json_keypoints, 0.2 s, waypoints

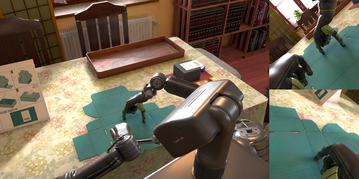R 547 -132 769, -18 19 -97, 75 66 -1, 55, tips 15 -2 125, 16 94 125, 6 44 74, -10 41 66, -21 39 60. L 418 -6 813, 33 -10 -94, -88 34 -35, 24, tips 16 -20 107, 16 -75 109, 6 -44 73, -10 -40 65, -21 -39 59. Base. Camera -176 300 1544, 69 -43 -58, -55 -83 -5
{"right": {"points": [568.2, -154.1, 884.6, 518.7, -156.5, 768.9, 575.5, -106.8, 768.3], "thumb": [15.2, -1.8, 124.6], "index": [15.8, 93.6, 125.3], "middle": [6.0, 43.6, 74.2], "ring": [-9.5, 40.5, 65.7], "little": [-21.1, 38.7, 59.5]}, "left": {"points": [378.3, 5.5, 925.3, 399.0, 1.1, 805.2, 437.9, -13.8, 820.7], "thumb": [16.2, -19.7, 107.5], "index": [16.1, -74.8, 109.3], "middle": [6.3, -43.6, 73.2], "ring": [-9.5, -40.1, 65.2], "little": [-21.4, -39.2, 58.9]}, "base": [0.0, 0.0, 0.000]}

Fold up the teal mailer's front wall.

{"right": {"points": [567.6, -154.0, 872.2, 515.9, -157.9, 757.6, 572.5, -108.7, 755.0], "thumb": [14.4, -2.2, 124.5], "index": [15.5, 95.3, 125.2], "middle": [6.0, 43.7, 73.6], "ring": [-9.6, 40.7, 65.4], "little": [-20.9, 38.7, 59.5]}, "left": {"points": [352.4, -20.5, 922.6, 371.7, -24.1, 801.8, 413.4, -40.2, 818.4], "thumb": [16.2, -17.9, 106.5], "index": [16.2, -77.9, 107.5], "middle": [6.0, -42.9, 73.4], "ring": [-9.6, -39.5, 64.7], "little": [-20.7, -38.7, 59.3]}, "base": [0.4, -0.4, 0.000]}
